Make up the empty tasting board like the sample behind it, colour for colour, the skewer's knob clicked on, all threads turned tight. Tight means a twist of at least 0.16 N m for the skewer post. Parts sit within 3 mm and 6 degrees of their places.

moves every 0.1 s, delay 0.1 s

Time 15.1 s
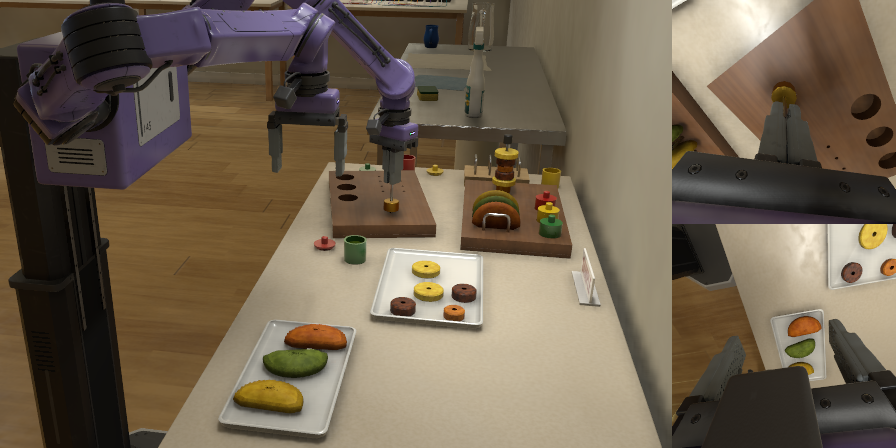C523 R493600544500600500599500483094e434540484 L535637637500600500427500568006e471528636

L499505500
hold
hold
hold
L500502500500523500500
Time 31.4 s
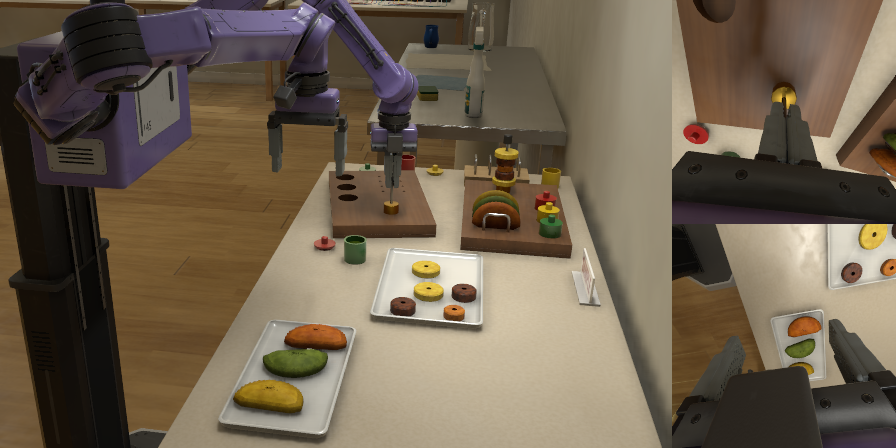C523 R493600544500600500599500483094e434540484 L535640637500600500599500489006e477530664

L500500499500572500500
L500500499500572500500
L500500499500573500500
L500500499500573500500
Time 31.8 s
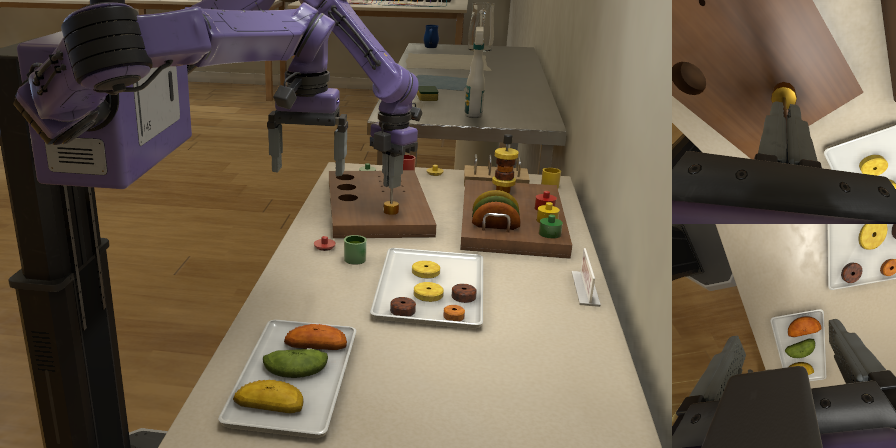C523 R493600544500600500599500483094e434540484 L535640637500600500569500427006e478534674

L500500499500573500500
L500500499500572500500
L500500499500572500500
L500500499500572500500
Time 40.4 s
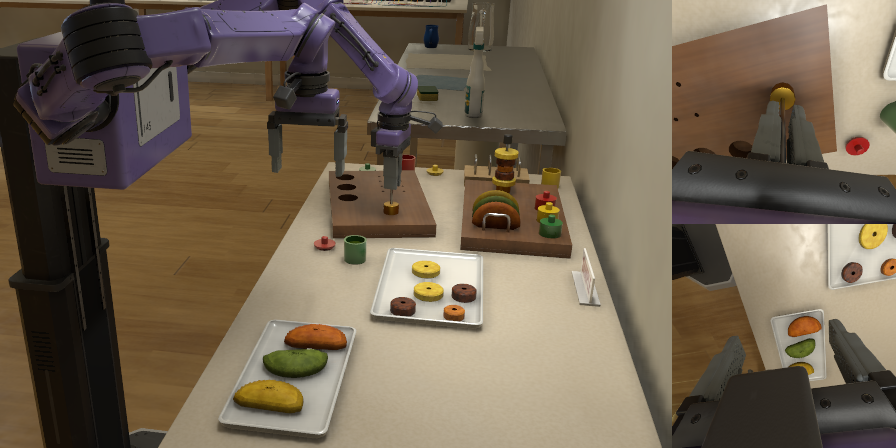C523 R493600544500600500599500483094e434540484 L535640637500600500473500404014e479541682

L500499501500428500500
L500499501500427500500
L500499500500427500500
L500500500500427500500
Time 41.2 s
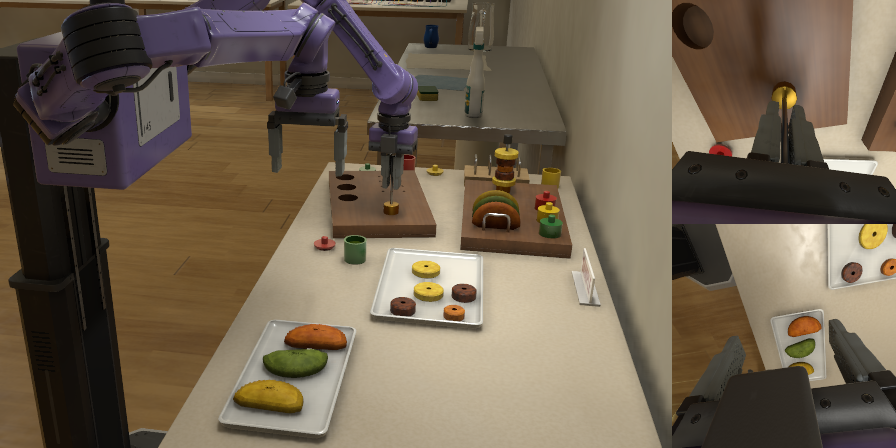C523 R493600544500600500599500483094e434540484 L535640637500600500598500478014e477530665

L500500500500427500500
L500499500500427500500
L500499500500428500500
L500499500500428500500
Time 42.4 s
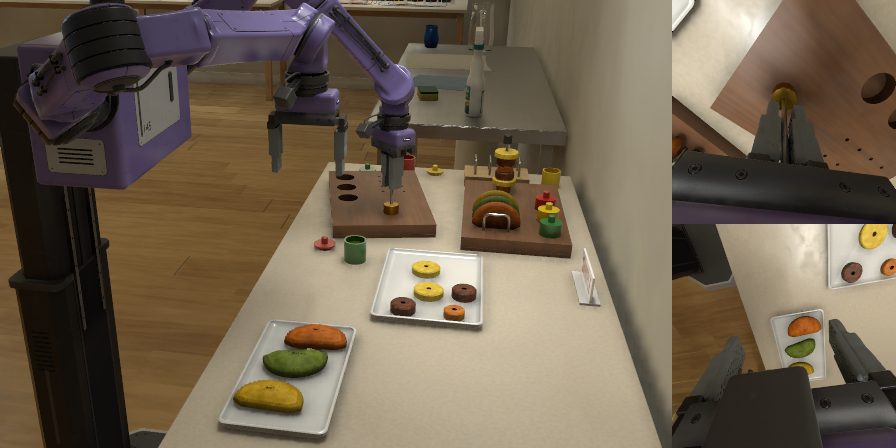C523 R492600544500600500599500483094e434540484 L535640637500600500440500580014e472529636

hold
L500500500500499500486
hold
hold
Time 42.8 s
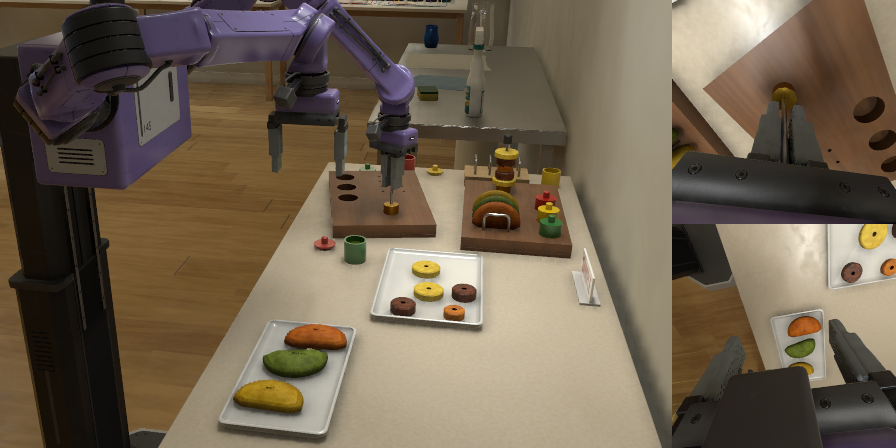C523 R493600544500600500599500483094e434540484 L535640637500600500427500568006e472529635

hold
L500500500500510500500
L500500500500532500500
L500500500500553500500
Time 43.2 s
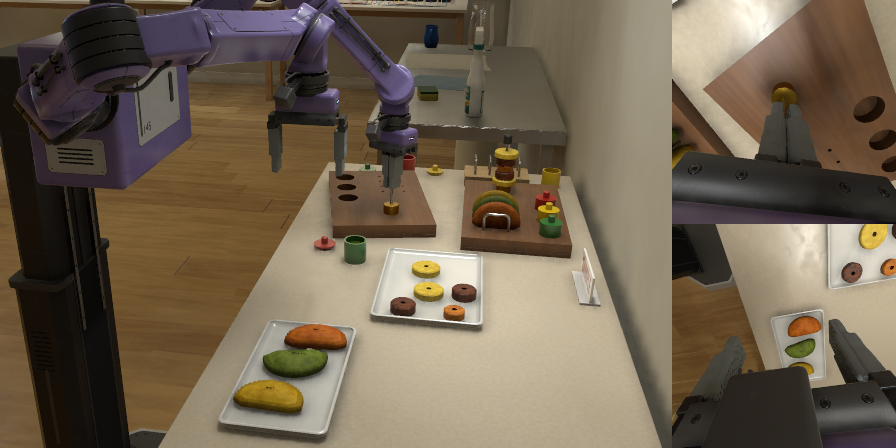C523 R492600544500600500599500483094e434540484 L535640637500600500428500570006e472529635

L500500500500566500500
L500500500500571500500
L500500500500572501500
L500500500500572501500
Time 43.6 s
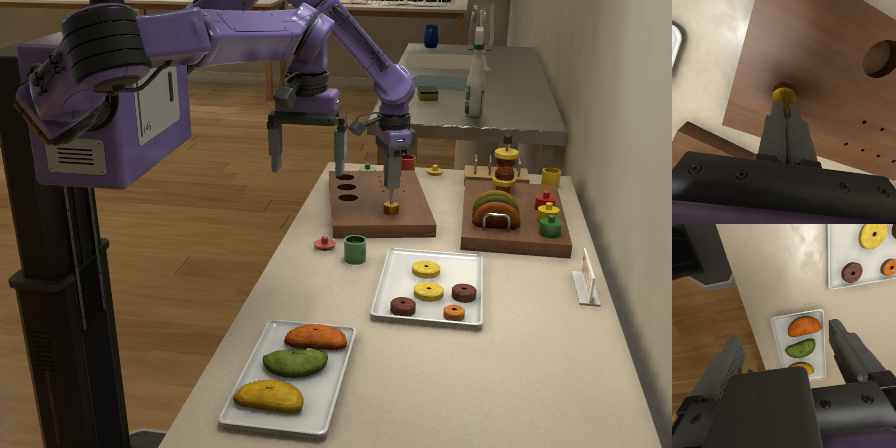C523 R492600544500600500599500483094e434540484 L535640637501600500484500599006e473528642

L500500500500572501500
L500500500501573501500
L500500499501573500500
L500500499501573500500
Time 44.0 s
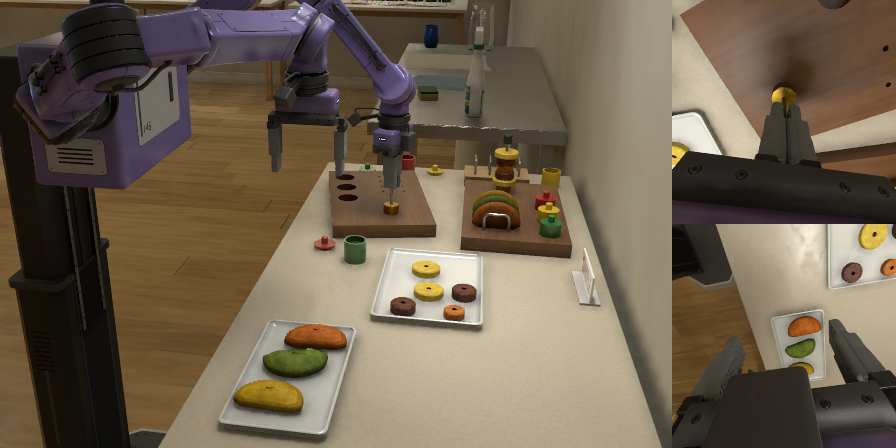C523 R492600544500600500599500483094e434540484 L535640637501600500561500579006e475527652

L500500499501572500500
L500500499501572500500
L500500499501573500500
L500500499500573500500
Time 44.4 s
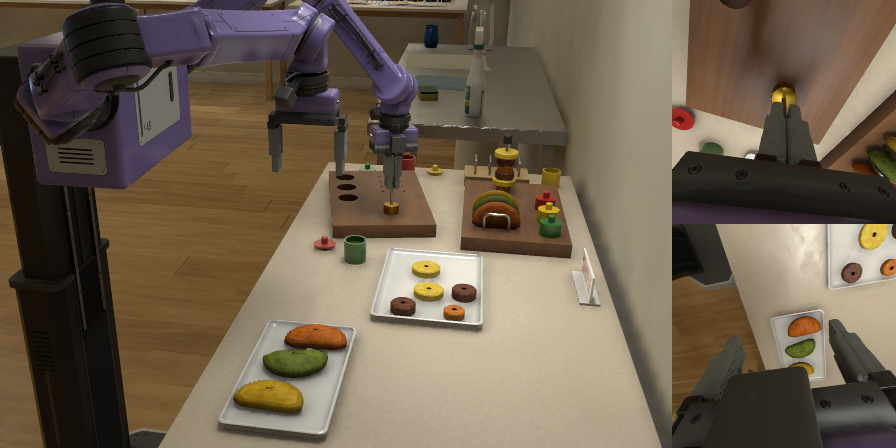C523 R493600544500600500599500483094e434540484 L535640637500600500599500510006e477529662

L500500499500573500500
L500500499500572500500
L499500499500572500500
L499500499500572500500
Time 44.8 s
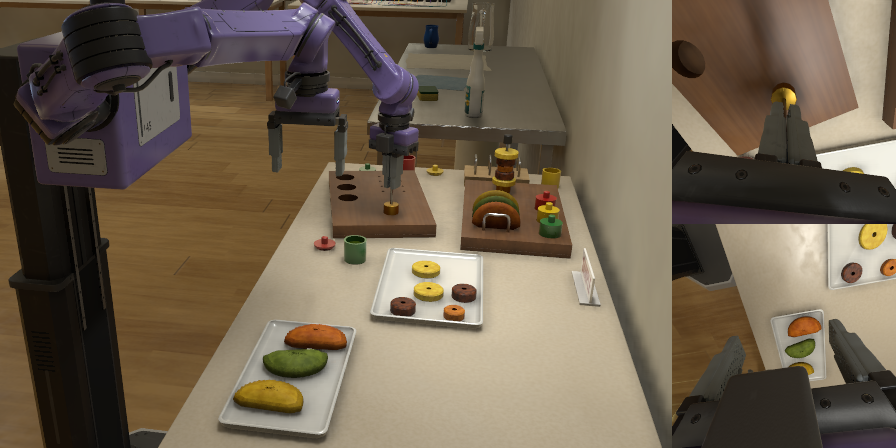C523 R493600544500600500599500483094e434540484 L535640638500600500575500434006e478533671

L499500499500573500500
L499500499500573500500
L499499499500573500500
L499499499500572500500
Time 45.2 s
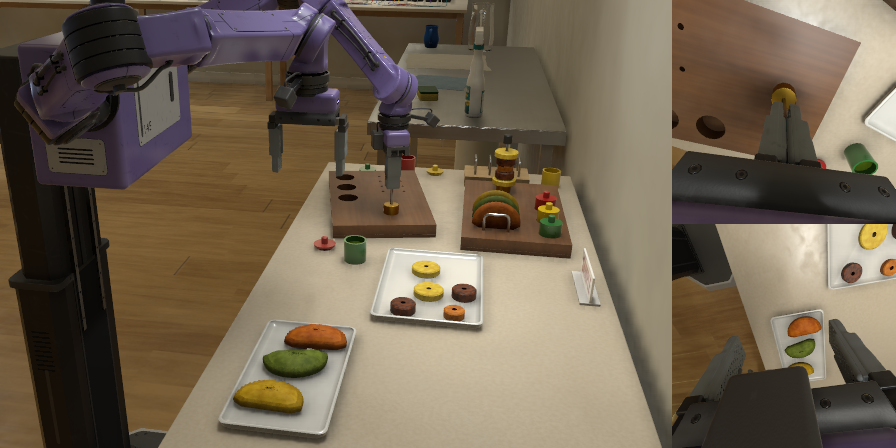C523 R493600544500600500599500483094e434540484 L535640637500600500504500400006e479539680

L499499499500572500500
L499499499500562500500
L499499499500541500500
hold
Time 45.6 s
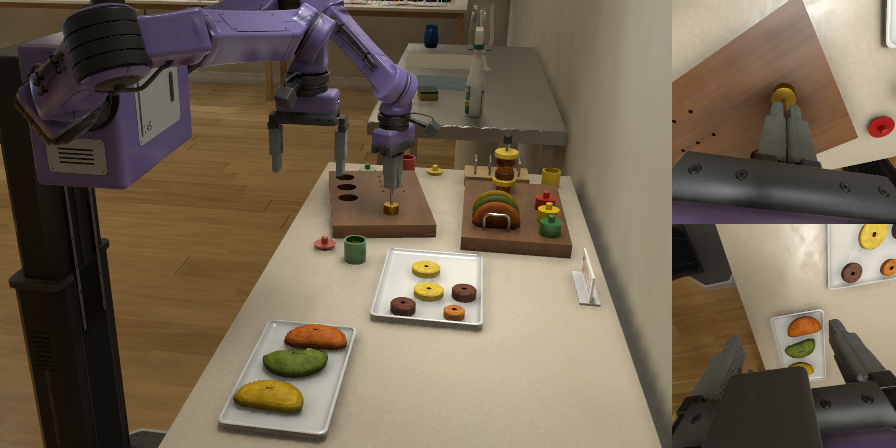C523 R493600544500600500599500483094e434540484 L535640637500600500432500427006e480545686

hold
hold
hold
L500499499500500500540
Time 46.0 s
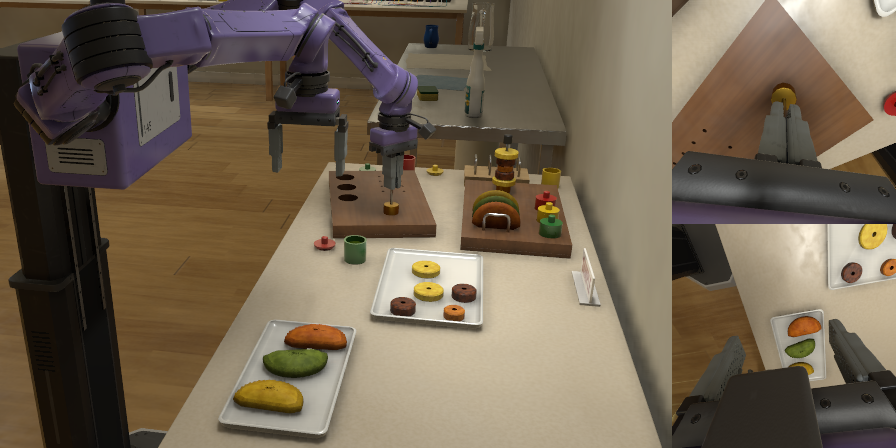C523 R493600544500600500599500483094e434540484 L535640637500600500420500440006e480546687

L500499499501500500540
L500499500501500500540
hold
hold
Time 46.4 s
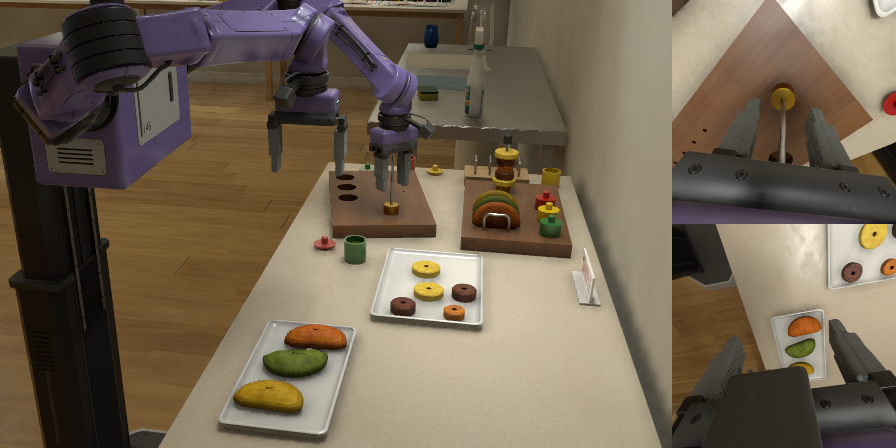C523 R492600544500600500599500483094e434540484 L535640637500600500420500440050e480546687

L501501500499495499500
L501501499497488498500
L502502498495474495500e496496505
L503502498494462492500
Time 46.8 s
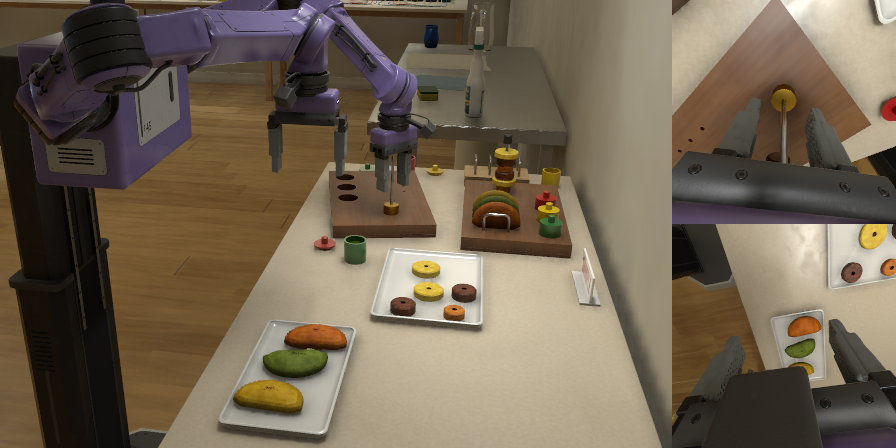C523 R493600544500600500599500483094e434540484 L535640637502600499425500434050e480545687

L503503499493452489500
L502503500494448487500
L501503501495445486500
L500503502497444486500e495466462
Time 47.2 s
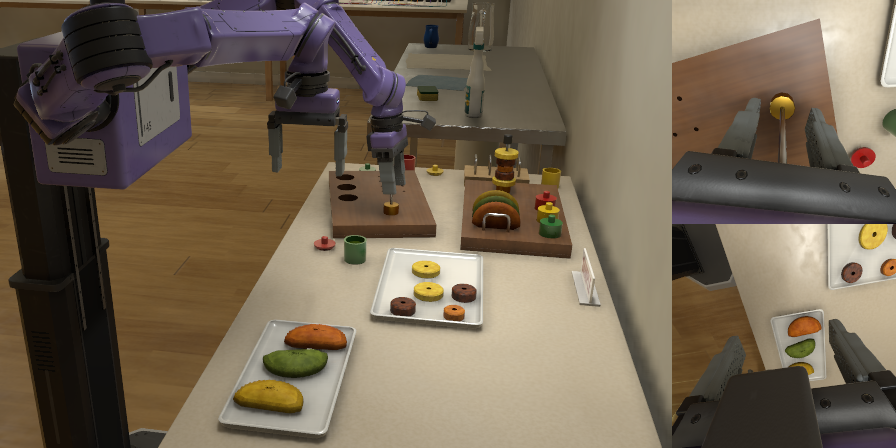C523 R493600544500600500599500483094e434540484 L536641637515599496467502406050e478541687

L500503503499444486500
L499504503501444486500
L499504503504444486500
L499504503506445486500
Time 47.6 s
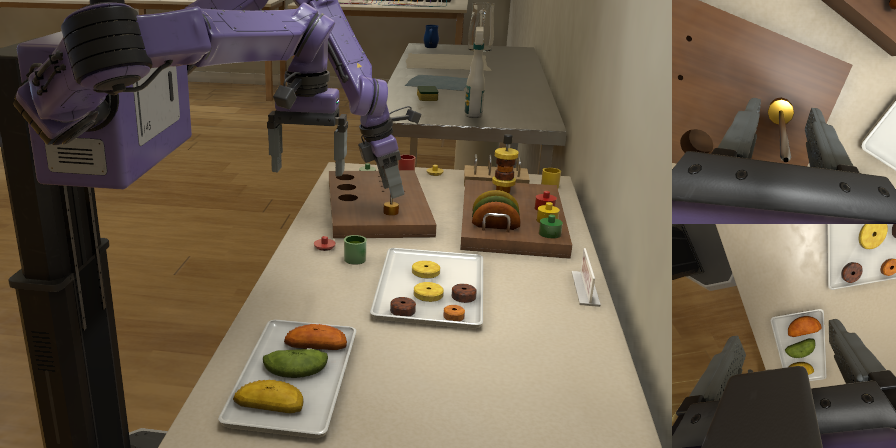C523 R493600544500600500599500483094e434540484 L536643638529595510529501404050e476530672

L499508502507452488500
L499514501506461491500
L498521501504474495500
L499525501
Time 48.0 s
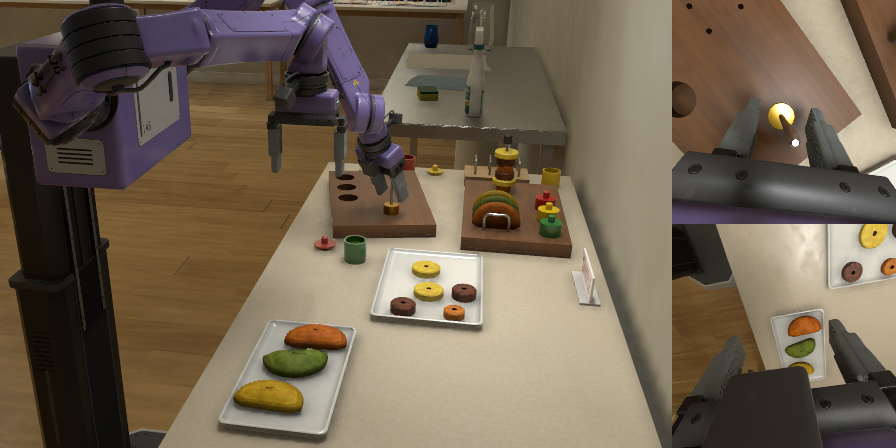C523 R492600544500600500599500483094e434540484 L536646638530590532573500432050e475528647

L499522501501494499500e508517489
L500517500501498499460
L500509500500500500460
L500504500500500500460
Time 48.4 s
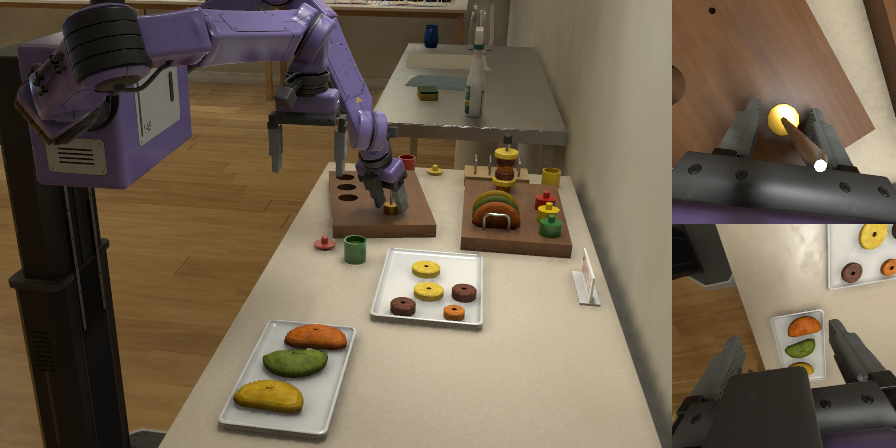C523 R493600544500600500599500483094e434540484 L536653638528589536579500438050e478534641

hold
hold
L500500500500500500464
L500500500
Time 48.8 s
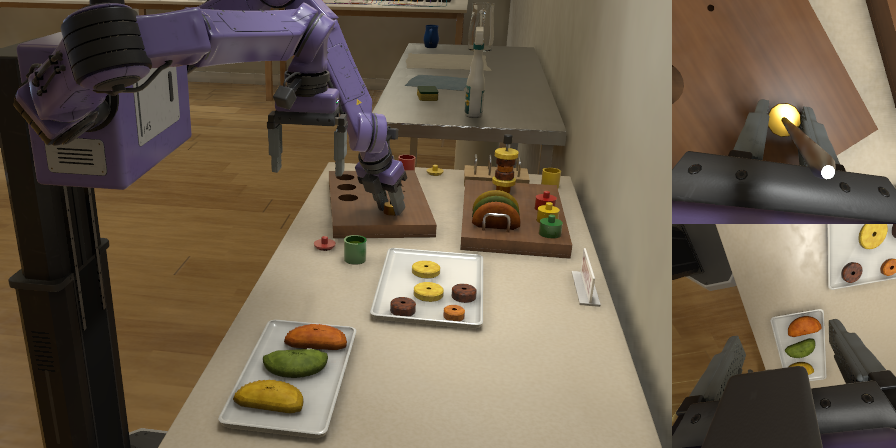C523 R492600544500600500599500483094e434540484 L536653638528589536579500438034e478535641

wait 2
L500500500500506500500
L500500500500512500500
L500500499500517500500
L500500499500518500500
L500500499500518500500
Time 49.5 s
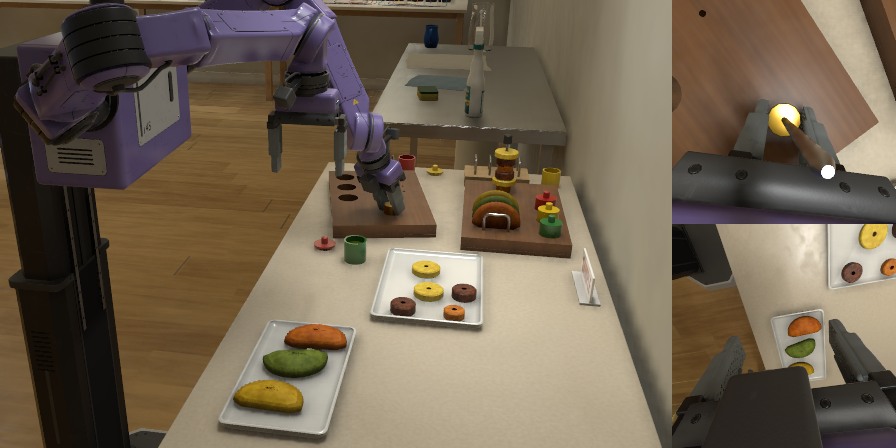C523 R492600544500600500599500483094e434540484 L536653638532589533572500431034e477534641

L500500499500518500500
L500500499500519500500
L500500499500519500500
L500500499500519500500
